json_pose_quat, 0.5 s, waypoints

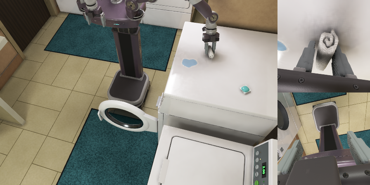R 286 2 1312, 0 0 -100, 0 -100 0, 94. L 207 744 1147, 43 16 -89, -37 93 -1, 36. Camera 1342 686 2280, -52 -22 -83, -29 95 -7
{"right": {"position": [0.286, 0.002, 1.312], "rotation": [0.001, 1.000, 0.000, 0.000], "gripper": 0.094}, "left": {"position": [0.207, 0.744, 1.147], "rotation": [0.232, -0.183, 0.955, 0.038], "gripper": 0.036}}

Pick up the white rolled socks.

{"left": {"position": [0.211, 0.740, 1.156], "rotation": [0.229, -0.186, 0.955, 0.042], "gripper": 0.027}}
